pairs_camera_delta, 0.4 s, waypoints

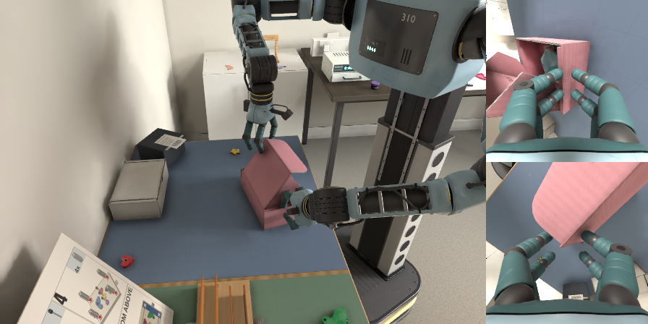R 51 -56 989, 2 81 59, -52 51 -68, 39, tips 19 -27 131, 19 28 131, -19 27 131, -19 -27 131. L 128 122 889, -21 16 96, 23 97 -11, 11, tips 18 14 131, 19 -13 131, -19 -13 131, -19 13 131. Base. Camera 690, -2 -81 -59

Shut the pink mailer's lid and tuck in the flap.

R: position x=+18 y=+1 z=+7 rotation rx=+0.1 ry=+0.1 rz=-0.2 grip=-3 index index_x=+0 index_y=-2 index_z=+0 middle middle_x=+0 middle_y=+0 middle_z=+0 ring ring_x=+0 ring_y=+0 ring_z=+0 | L: position x=+1 y=+9 z=+6 rotation rx=+8.5 ry=-2.0 rz=+1.7 grip=-11 thumb thumb_x=+0 thumb_y=+0 thumb_z=+0 index index_x=+0 index_y=+10 index_z=-3 middle middle_x=+0 middle_y=+10 middle_z=-3 ring ring_x=+0 ring_y=+0 ring_z=+0 | base forward=+0 left=+0 turn_left=+0.0
